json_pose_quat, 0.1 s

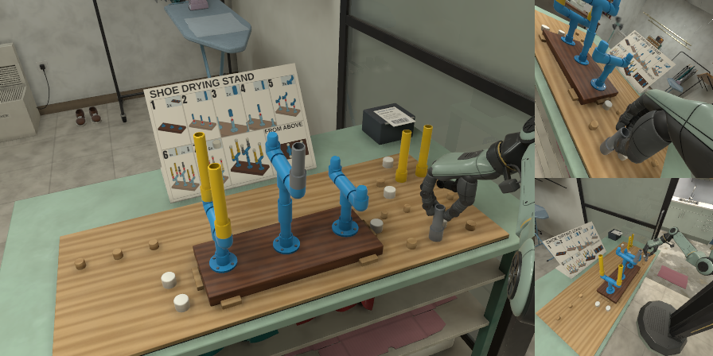R 428 -216 92, 10 3 -99, 94 31 10, 11, tips 20 41 148, 31 72 150, 8 70 149, -13 48 75. Base. Camera -80 436 695, 75 -37 -55, -47 -88 -6
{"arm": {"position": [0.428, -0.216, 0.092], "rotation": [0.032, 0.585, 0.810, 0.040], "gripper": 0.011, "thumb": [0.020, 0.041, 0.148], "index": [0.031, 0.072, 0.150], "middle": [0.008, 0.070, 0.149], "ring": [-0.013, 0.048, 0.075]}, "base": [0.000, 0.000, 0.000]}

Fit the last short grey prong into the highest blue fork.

{"arm": {"position": [0.429, -0.214, 0.119], "rotation": [0.033, 0.584, 0.810, 0.040], "gripper": 0.000, "thumb": [0.022, 0.065, 0.139], "index": [0.029, 0.059, 0.145], "middle": [0.008, 0.060, 0.144], "ring": [-0.013, 0.049, 0.072]}}
